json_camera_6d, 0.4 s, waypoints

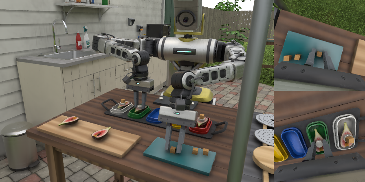R 14 62 976, 0 95 31, -88 -15 45, 23. L 112 174 679, -16 99 -3, -91 -13 40, 26. Base. Camera 407, 0 -95 -31
{"right": {"position": [0.014, 0.062, 0.976], "rotation": [-0.473, 0.277, -0.836, -0.881, -0.150, 0.449], "gripper": 0.023}, "left": {"position": [0.112, 0.174, 0.679], "rotation": [-0.392, -0.093, -0.915, -0.906, -0.131, 0.402], "gripper": 0.026}, "base": [0.000, 0.000, 0.000]}

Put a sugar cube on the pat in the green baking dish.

{"right": {"position": [0.014, 0.059, 0.975], "rotation": [-0.473, 0.277, -0.836, -0.881, -0.150, 0.449], "gripper": 0.037}, "left": {"position": [0.112, 0.172, 0.678], "rotation": [-0.392, -0.093, -0.915, -0.906, -0.131, 0.402], "gripper": 0.011}, "base": [0.000, 0.000, 0.000]}
